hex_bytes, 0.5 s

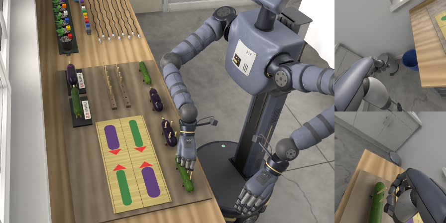R 162 1182 926, 0 100 -7, 1 -7 -100, 0, tips 18 37 106, 19 54 108, 6 43 70, -10 41 62, -22 39 56. L 347 1070 713, 0 100 0, 76 0 65, 96, tips 15 12 123, 21 -106 124, 4 -106 125, -13 -107 122, -28 -104 102. Base. Camera 2042, 4 69 72, 100 -6 0

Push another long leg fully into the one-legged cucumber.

7D78A08007DD82A7F7FFF800800800800800800800800800800800800800800800800800800800800800000800800800800800800800800800800800800800800800800800800
